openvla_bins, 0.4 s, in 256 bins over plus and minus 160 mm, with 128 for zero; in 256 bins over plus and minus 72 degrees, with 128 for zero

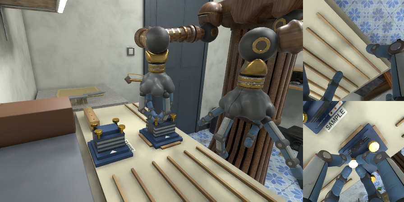R 21 62 664, 1 92 40, 85 -22 48, 22, tips 0 -21 177, 20 1 176, 1 20 177, -20 1 177. L 250 135 500, -2 95 31, 87 -13 47, 88, tips 0 54 179, 146 0 158, 0 -54 179, -146 0 157. Camera 391, 2 -95 -31

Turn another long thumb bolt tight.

127 128 128 127 61 99 23 128 128 127 128 128 128 128 128 128 128 128 128 128 128 128 128 128 128 115 128 128 128 128 128 128 128 128 128 128 128 128
